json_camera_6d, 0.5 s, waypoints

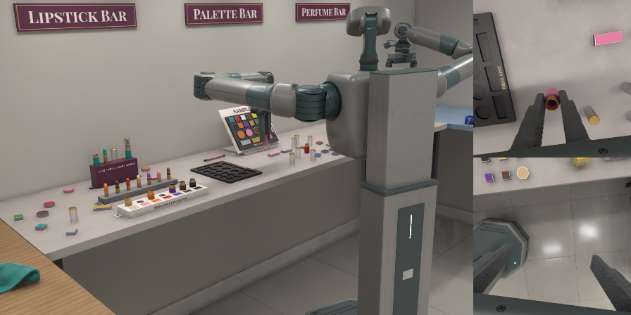R 745 -313 2259, 3 97 26, 89 -14 42, 128. L 127 -87 2209, 3 96 27, 75 -20 63, 23. Base. Camera 622, -3 -96 -26
{"right": {"position": [0.745, -0.313, 2.259], "rotation": [-0.447, -0.217, 0.868, 0.894, -0.145, 0.424], "gripper": 0.128}, "left": {"position": [0.127, -0.087, 2.209], "rotation": [-0.665, -0.178, 0.726, 0.746, -0.202, 0.634], "gripper": 0.023}, "base": [0.000, 0.000, 0.000]}

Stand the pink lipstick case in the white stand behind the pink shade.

{"right": {"position": [0.745, -0.313, 2.259], "rotation": [-0.447, -0.218, 0.868, 0.894, -0.146, 0.424], "gripper": 0.128}, "left": {"position": [-0.024, -0.040, 2.051], "rotation": [-0.664, -0.173, 0.728, 0.747, -0.196, 0.635], "gripper": 0.000}, "base": [0.000, 0.000, 0.000]}
